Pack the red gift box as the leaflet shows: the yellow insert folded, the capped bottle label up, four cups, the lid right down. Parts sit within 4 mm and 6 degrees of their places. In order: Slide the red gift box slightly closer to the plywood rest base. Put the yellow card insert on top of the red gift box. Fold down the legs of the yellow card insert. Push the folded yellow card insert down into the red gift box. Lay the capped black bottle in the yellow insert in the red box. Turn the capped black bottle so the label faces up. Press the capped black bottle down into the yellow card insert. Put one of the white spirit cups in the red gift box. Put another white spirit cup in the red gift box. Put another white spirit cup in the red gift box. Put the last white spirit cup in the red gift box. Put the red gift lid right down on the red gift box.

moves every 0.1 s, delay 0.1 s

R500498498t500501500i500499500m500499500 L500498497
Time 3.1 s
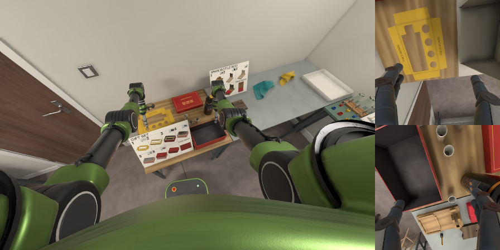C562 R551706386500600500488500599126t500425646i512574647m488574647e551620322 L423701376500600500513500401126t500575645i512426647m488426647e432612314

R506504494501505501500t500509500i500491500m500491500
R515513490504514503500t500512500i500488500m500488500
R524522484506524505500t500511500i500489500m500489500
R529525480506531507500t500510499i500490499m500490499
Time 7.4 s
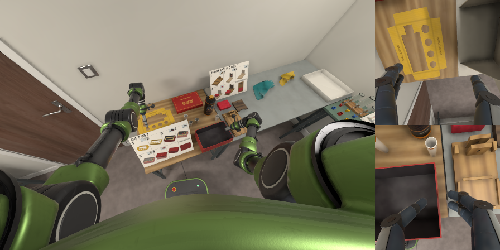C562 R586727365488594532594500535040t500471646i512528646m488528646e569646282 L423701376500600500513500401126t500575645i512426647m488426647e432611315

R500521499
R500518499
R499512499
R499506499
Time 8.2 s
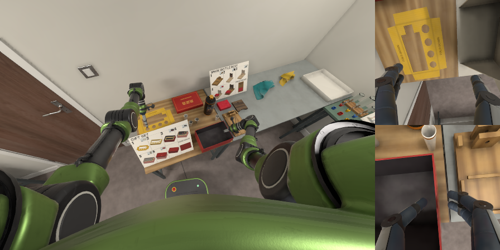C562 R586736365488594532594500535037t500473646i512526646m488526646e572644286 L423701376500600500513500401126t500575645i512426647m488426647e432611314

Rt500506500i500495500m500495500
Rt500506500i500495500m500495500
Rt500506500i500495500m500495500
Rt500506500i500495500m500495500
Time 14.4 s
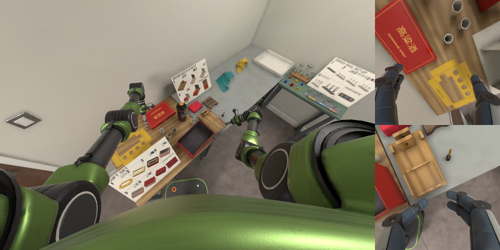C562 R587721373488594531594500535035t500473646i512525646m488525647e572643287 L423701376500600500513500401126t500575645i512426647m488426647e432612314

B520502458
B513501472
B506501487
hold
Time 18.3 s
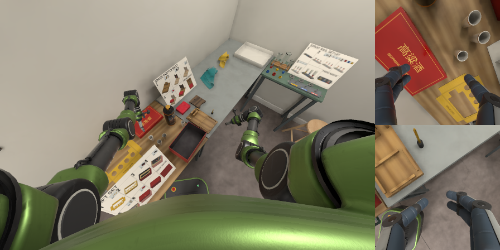C562 R586721373488594532594500535035t500473646i512525646m488525647e571643288 L413710365500600496524497403102t500560646i512441647m488441647e427619308

L460533447500484501500t500489500i500511500m500511500
L460531446501483502500t500489498i500511497m500511497
L460529444502482502500t500489494i500511493m500511493
L461526443502481503500t500488489i500512488m500512488
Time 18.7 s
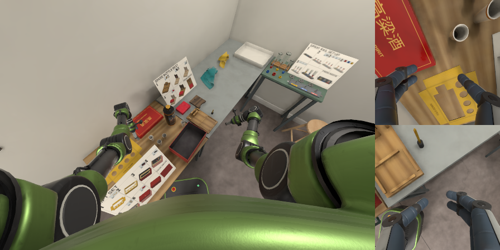C562 R587721373488594532594500535035t500473646i512525646m488525647e572643288 L401720351500600496539496408078t500549646i512453646m488453646e422631294

L463523441504480503500t500487485i500513486m500513486
L464520439505479503500t500489489i500511490m500511490
L464516437507478504500t500489494i500511495m500511495
L466513437508478504500i500505499m500505499
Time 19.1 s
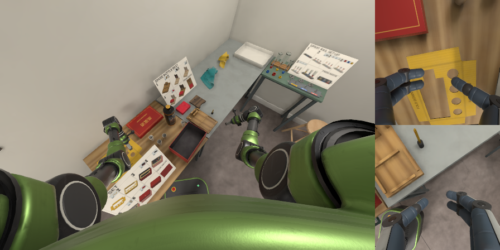C562 R587721374488594532594500535035t500473646i512525646m488525647e572643289 L389728333498600500559501419047t500533632i512469632m488469632e420641277

L471509441509480505500t500495497i500504498m500504498
L477506449508484505500t500496499i500503499m500503499
L485503466506489504500t500495498i500504499m500504499
L493501482t500491496i500507498m500507498
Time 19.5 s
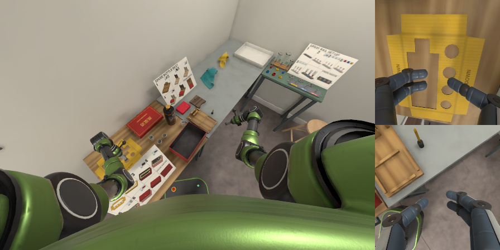C562 R587721374488594532594500535035t500473646i512525646m488525647e572643289 L378732314493599508576511435033t500525629i512475630m488475630e424648259

Lt500499500i500501500m500501500
Lt500496499i500504499m500504499
Lt500504503i500498502m500498502
hold
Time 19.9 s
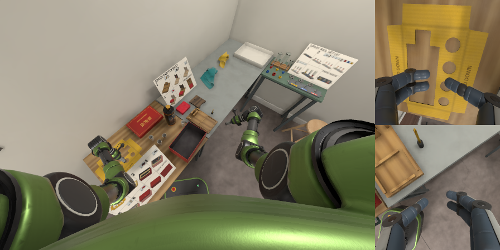C562 R587721374488594531594500535035t500473646i512525646m488525647e572643289 L376732310490599510579514440023t500520627i512480629m488480629e425649255

Lt500503502i500498501m500498501
hold
hold
hold
L499511500497500497500
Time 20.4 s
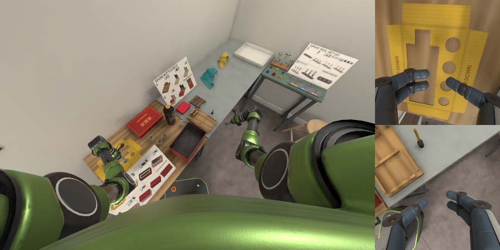C562 R587721374488594532594500535035t500473646i512525646m488525647e572643289 L376732310490599510578514440028t500523629i512478630m488478630e425649255

L498523501493500494500
L498530501491500492500
L498529501492500492500
L499523500
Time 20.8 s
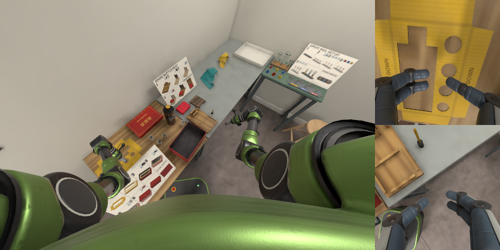C562 R586721374488594532594500535035t500473646i512525646m488525647e572643289 L376738310495600505579506439028t500523629i512478630m488478630e419647261

L500518499
L501515499499500499500
L501513499
L500508499
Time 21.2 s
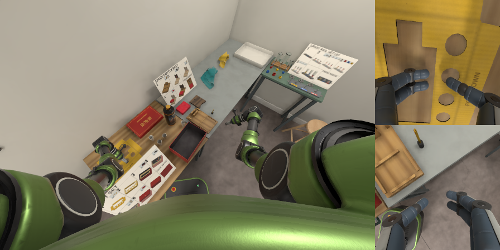C562 R587721374488594532594500535035t500473646i512525646m488525647e572643289 L376746310500600500579500439028t500523629i512478630m488478630e412642268

L500504499
hold
hold
hold
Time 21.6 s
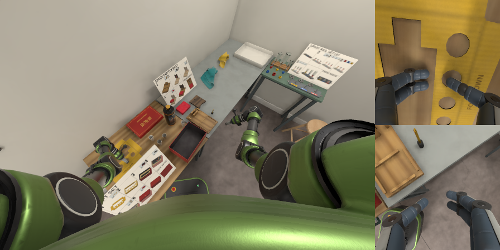C562 R587721374488594532594500535035t500473646i512525646m488525647e572643289 L376748310500600500579500439028t500523629i512478630m488478630e410640271

hold
hold
L501499498
hold
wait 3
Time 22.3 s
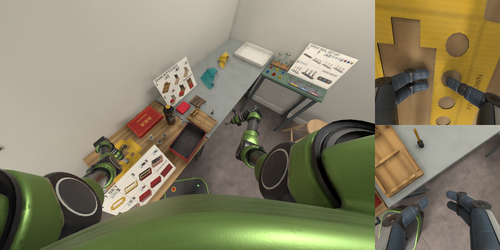C562 R587721374488594532594500535035t500473646i512525646m488525647e572643289 L376747310500600500579500439028t500523629i512478630m488478630e410641270

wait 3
L500500499
hold
Lt500496500i500504500m500504500
Lt500495500i500505500m500505500
Lt500495500
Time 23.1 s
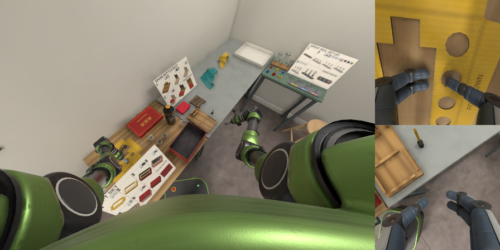C562 R587721374488594532594500535035t500473646i512525646m488525647e572643289 L376748310500600500579500439025t500521629i512479630m488479630e410641271

Lt500495500i500505500m500505500
Lt500495500i500505500m500505500
Lt500495500i500505500m500505500
Lt500495500i500505500m500505500
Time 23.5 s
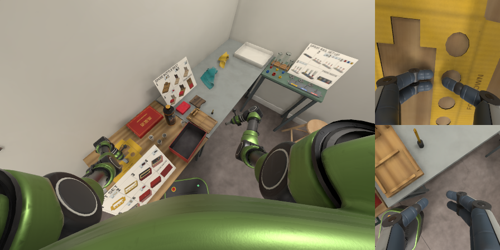C562 R587721374488594532594500535035t500473646i512525646m488525647e572643289 L376748310500600500579500439013t500515629i512485630m488485630e410641271

Lt500495500i500505500m500505500
Lt500495500i500505500m500505500
Lt500495500i500505500m500505500
Lt500495500i500505500m500505500
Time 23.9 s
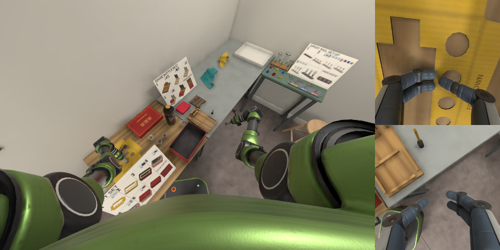C562 R587721374488594532594500535035t500473646i512525646m488525647e572643289 L376748310500600500579500439002t500510629i512491630m488491630e410641271

L501500499t500499500i500502500m500502500
Lt500497498i500502499m500502499
Lt500494496i500504498m500504498
Lt500492495i500506497m500506497
hold
